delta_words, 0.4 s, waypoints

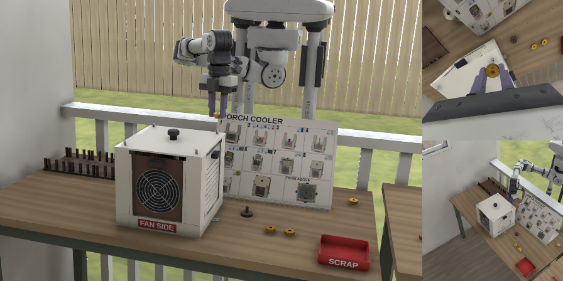R 31 346 1452, 0 100 -1, 86 -1 -52, 27. Base. Camera 658, 1 29 96, 100 -3 0

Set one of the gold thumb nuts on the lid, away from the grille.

R down 8 tipaway 0 close 4 B500500500
